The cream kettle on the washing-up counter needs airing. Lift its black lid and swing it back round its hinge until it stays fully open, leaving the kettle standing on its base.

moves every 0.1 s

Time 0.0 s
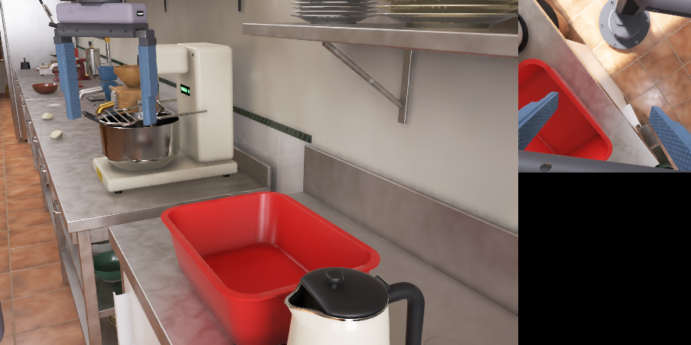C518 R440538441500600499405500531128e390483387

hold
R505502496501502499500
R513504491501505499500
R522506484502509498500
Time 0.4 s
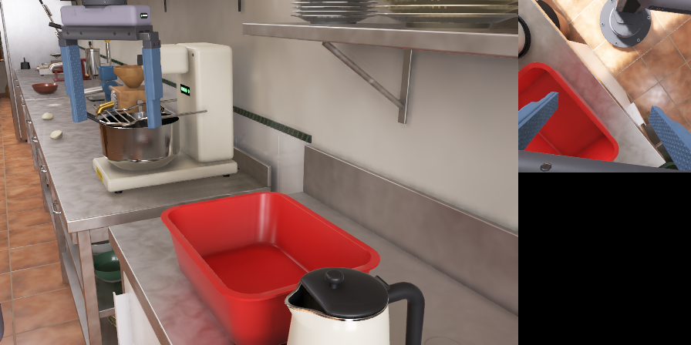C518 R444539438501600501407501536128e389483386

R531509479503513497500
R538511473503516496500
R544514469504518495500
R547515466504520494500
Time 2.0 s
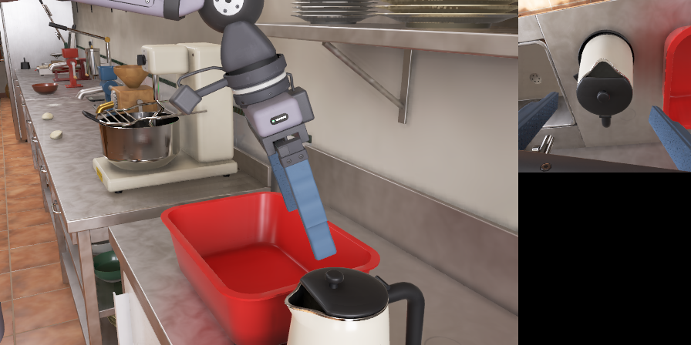C518 R515560386533594505485500599128e415489382

R505501497
R501500500500500499500
R500500500
R500500500500500500460
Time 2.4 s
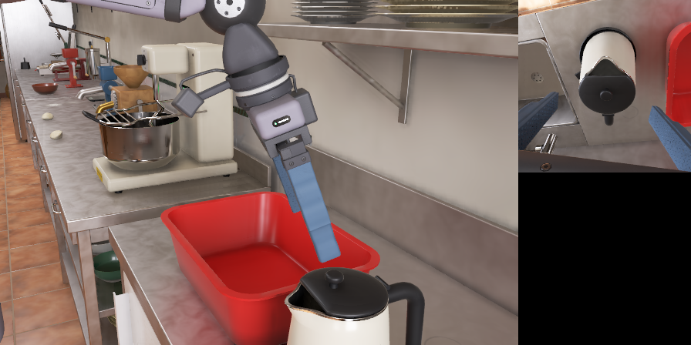C518 R515560386534594505485500599128e415489382

R503506501500500500460
R508514503500500500460
R512523504500500500460
R515529504500500500468
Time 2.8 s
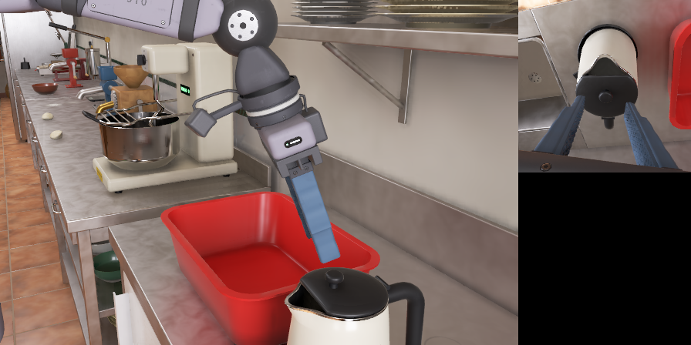C518 R519568387533594505485500599054e419491382

R514530504
R512525503
R508518502
R504513501
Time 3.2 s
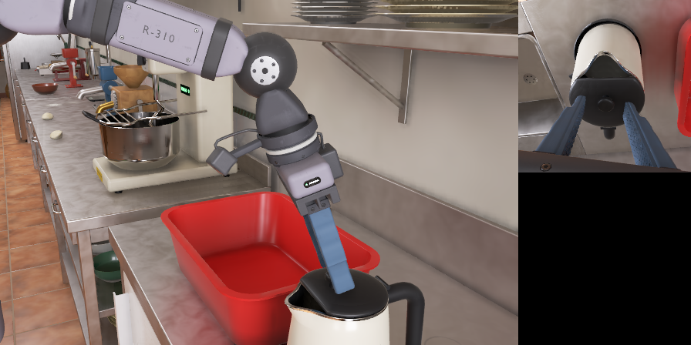C518 R524577388533594505485500599054e425494383

R502507500
R501503500
hold
hold
R500500500500500500466
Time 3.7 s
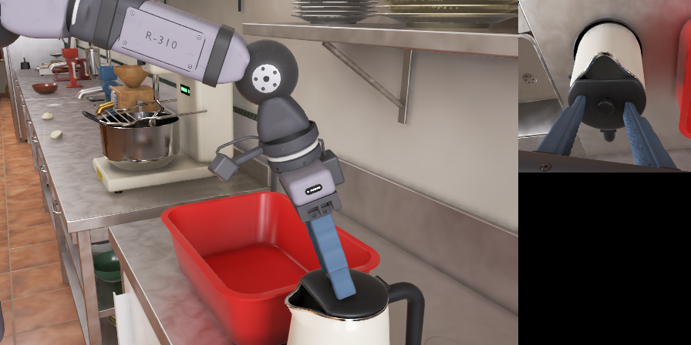C518 R524579388534594505485500599054e426495383

R500500501
hold
hold
hold
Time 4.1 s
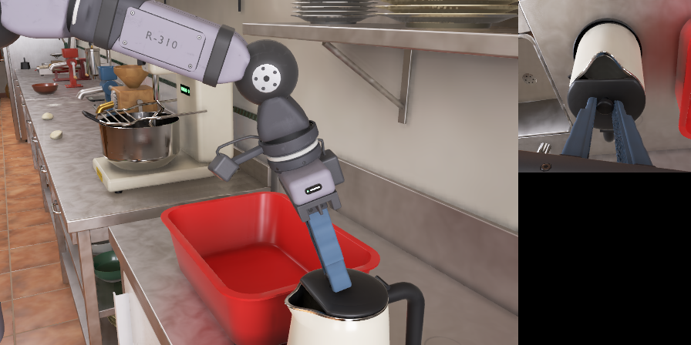C518 R524579388533594505485500599023e426495383

R501497501499500500500
R503493501498500499500
R505490502497499499500
R507487502496499499500
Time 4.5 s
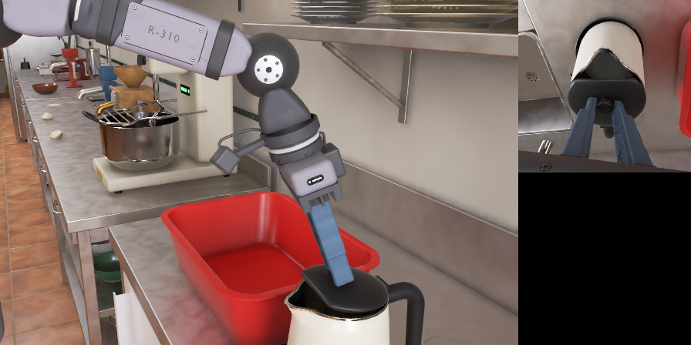C518 R525577389534594503485502599023e427495384

R509486503496499500500
R511486504496498500500
R513488505495498500500
R514488505495497499500
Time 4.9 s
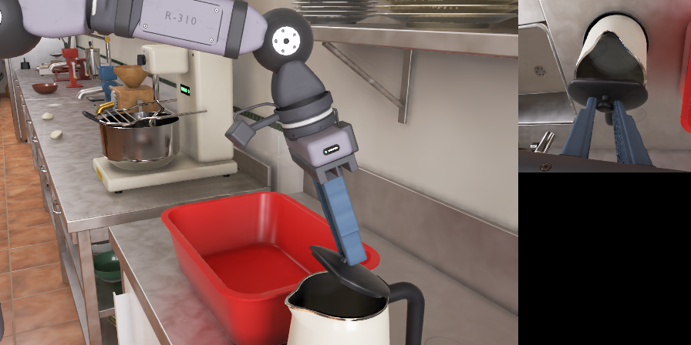C518 R530570390533594497483510598023e430498386

R516490506496497499500
R516492506497496500500
R517495506497496500500
R518496506497496500500
